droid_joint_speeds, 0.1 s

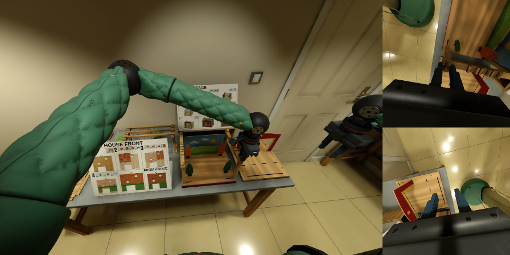R joints 87 107 -87 129 -90 89 112, 435 -621 293, 0 0 -100, -100 0 0, 40. L joints 98 -3 -105 107 -88 73 18, 498 -295 206, 0 0 -100, 100 0 0, 17. Torso joints 757. Base. Camera 144 -16 721, 76 -7 -65, -9 -100 -1

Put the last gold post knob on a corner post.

[0.00, 0.00, 0.00, 0.00, 0.00, 0.00, 0.00, 0.64, -0.02, -0.01, -0.02, 0.00, -0.02, -0.01, 0.01, 1.00, 0.000, 0.000, 0.000, 0.00]
